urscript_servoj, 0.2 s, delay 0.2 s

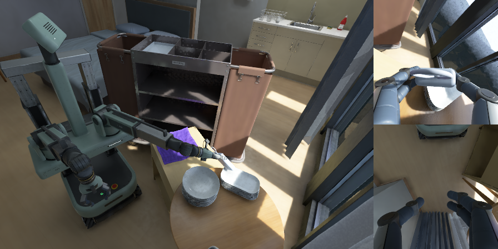R joints -9 111 104 0 -105 -81, 561 -91 749, 10 2 -99, 0 100 1, 45, tips 0 -32 145, 12 30 147, -12 30 147. L joints 18 95 200 129 55 12, 733 555 744, 39 79 -47, 81 -6 58, 60, tips 0 39 145, 12 -38 147, -12 -37 147. Torso joints 298. Camera 1126 -104 1594, -56 52 -64, 65 76 6
servoj([-0.1529, 1.9307, 0.104, -0.0008, -1.8251, -1.4204]) # right
rq_move(165) # right
set_thumb([0.000, -0.032, 0.145]) # right
set_index([0.012, 0.030, 0.147]) # right
set_middle([-0.012, 0.030, 0.147]) # right
servoj([0.3149, 1.6542, 0.200, 2.2562, 0.9586, 0.2086]) # left
rq_move(135) # left
set_thumb([0.000, 0.039, 0.145]) # left
set_index([0.012, -0.038, 0.147]) # left
set_middle([-0.012, -0.037, 0.147]) # left
set_torso([0.298])

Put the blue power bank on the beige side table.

set_thumb([0.000, -0.032, 0.146]) # right
set_index([0.012, 0.031, 0.147]) # right
servoj([0.3300, 1.6731, 0.173, 2.2831, 1.0244, 0.1952]) # left
rq_move(165) # left
set_thumb([0.000, 0.006, 0.135]) # left
set_index([0.012, -0.011, 0.140]) # left
set_middle([-0.012, -0.011, 0.139]) # left
